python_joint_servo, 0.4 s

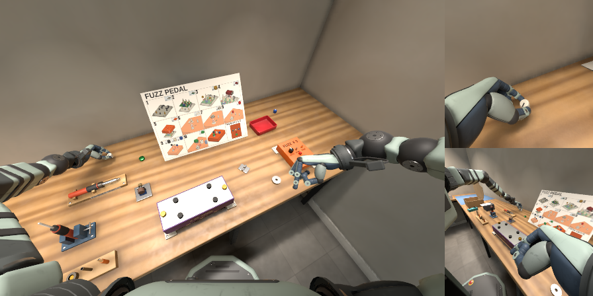R joints 162 53 -6 121 -10 -55 -45, 329 -196 231, -59 47 -66, 62 78 0, 0, tips 18 37 68, 15 40 105, 5 37 62, -8 33 56. L joints 106 57 8 64 -23 -12 -7, 572 507 34, 29 -50 -82, -86 -51 1, 6, tips 13 -27 104, 13 -53 105, 6 -37 54, -8 -35 48. Torso joints 739. Base. Head 0 52. Camera 130 1 645, 62 0 -78, 0 -100 0
right.servo_j([2.819, 0.920, -0.113, 2.113, -0.172, -0.957, -0.783])
right.gripper.move(0.000)
right.move_thumb(0.018, 0.037, 0.068)
right.move_index(0.015, 0.040, 0.105)
right.move_middle(0.005, 0.037, 0.062)
right.move_ring(-0.008, 0.033, 0.056)
left.servo_j([1.843, 0.998, 0.141, 1.112, -0.405, -0.203, -0.118])
left.gripper.move(0.006)
left.move_thumb(0.013, -0.027, 0.104)
left.move_index(0.013, -0.053, 0.105)
left.move_middle(0.006, -0.037, 0.054)
left.move_ring(-0.008, -0.035, 0.048)
torso.move(0.739)
base.move(0.000, 0.000, 0.000)
head.move(-0.001, 0.900)

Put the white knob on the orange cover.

right.servo_j([2.776, 0.909, -0.027, 2.202, -0.162, -0.887, -0.763])
right.move_thumb(0.018, 0.037, 0.067)
right.move_middle(0.005, 0.036, 0.063)
right.move_ring(-0.009, 0.033, 0.057)
left.servo_j([2.091, 0.999, -0.006, 1.276, -0.409, -0.305, -0.249])
left.gripper.move(0.000)
left.move_thumb(0.013, -0.035, 0.102)
left.move_index(0.015, -0.044, 0.103)
left.move_middle(0.006, -0.038, 0.052)
left.move_ring(-0.008, -0.036, 0.046)
head.move(-0.002, 0.899)
